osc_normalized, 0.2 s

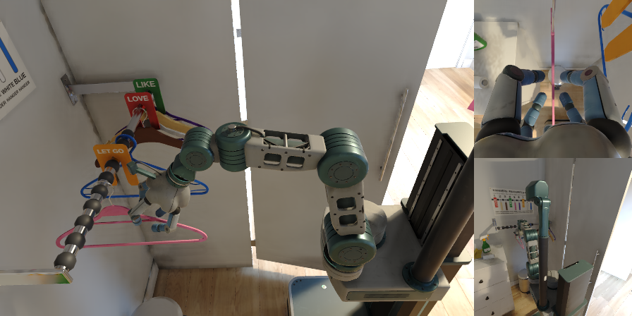R 651 122 1167, 60 -1 -80, -56 -71 -42, 46, tips 0 -33 157, 31 0 157, 0 32 157, -32 0 157. Base. Camera 370 631 1767, 7 -77 -64, -100 -3 -8

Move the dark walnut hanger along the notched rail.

[-0.113, -0.005, 0.153, 0.000, 0.000, 0.000, 0.38, 0.000, 0.008, 0.001, -0.008, 0.000, 0.000, 0.000, -0.013, 0.000, 0.011, 0.000, 0.007, 0.000, 0.000, 0.000]
